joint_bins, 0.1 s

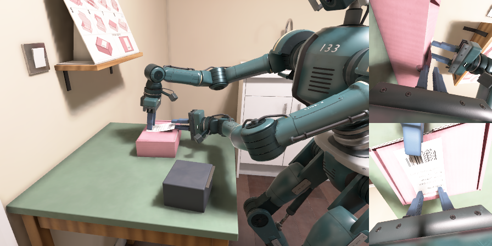R joints 65 28 -53 67 55 -97 39, 605 -241 858, 14 -2 -99, 19 98 0, 37. L joints 63 -7 -104 77 -26 -61 14, 508 -222 863, 86 -50 -10, 9 -6 99, 13. Torso joints 338. Base. Camera 541 651 1217, -7 -92 -37, -100 9 -2

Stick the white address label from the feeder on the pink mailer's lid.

128 128 128 128 128 128 128 86 129 129 125 136 130 121 127 30 128 128 128 128
